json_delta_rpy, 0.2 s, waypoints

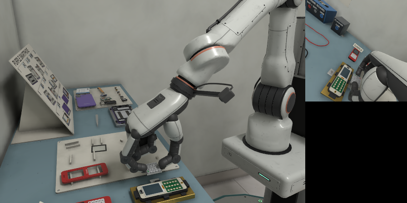R 597 113 38, 1 -1 -100, 99 -14 1, 14, tips 25 42 155, 24 90 157, 9 63 92, -15 59 82, -31 59 74. Base. Camera 829 577 394, -43 -84 -34, -89 46 -1

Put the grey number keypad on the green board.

{"arm": {"position": {"x": -17.9, "y": 36.2, "z": -3.5}, "rotation": {"roll": 0.5, "pitch": 0.4, "yaw": -1.0}, "grip": 0.00, "thumb": {"thumb_x": -0.1, "thumb_y": 3.4, "thumb_z": -1.2}, "index": {"index_x": 0.4, "index_y": -3.7, "index_z": -1.4}, "middle": {"middle_x": 0.0, "middle_y": 0.1, "middle_z": 0.0}, "ring": {"ring_x": -0.2, "ring_y": -0.3, "ring_z": 0.3}, "little": {"little_x": 1.2, "little_y": -0.7, "little_z": 0.3}}}
